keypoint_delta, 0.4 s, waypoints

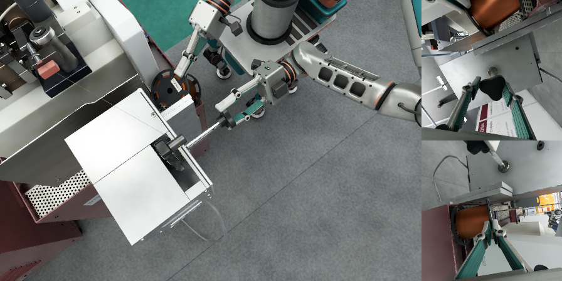R -95 688 371, -52 46 -72, -32 -89 -33, 4. L 30 680 238, -80 0 -60, 34 82 -46, 54. Camera 1578, -2 97 24, 100 2 0

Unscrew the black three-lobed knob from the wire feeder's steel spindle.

R501500498503497497505505501 L505499494459497553542500444
